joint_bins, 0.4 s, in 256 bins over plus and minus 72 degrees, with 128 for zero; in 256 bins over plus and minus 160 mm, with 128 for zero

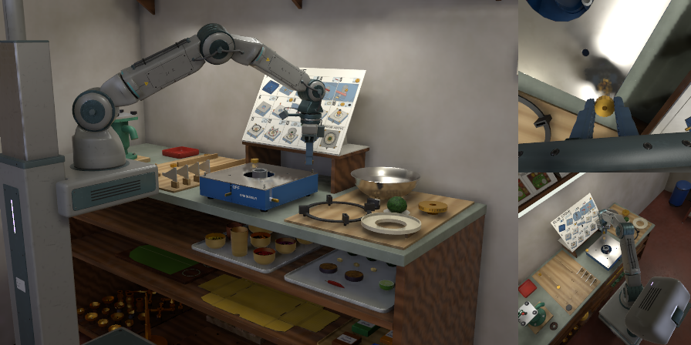R joints 42 57 21 67 -20 60 -144, 613 -339 117, -1 1 -100, 84 55 0, 24. Torso joints 518. Base. Camera -855 -1404 508, 73 64 -23, 66 -75 0

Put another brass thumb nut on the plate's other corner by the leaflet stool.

128 130 128 125 128 129 127 0 128 128 128 128
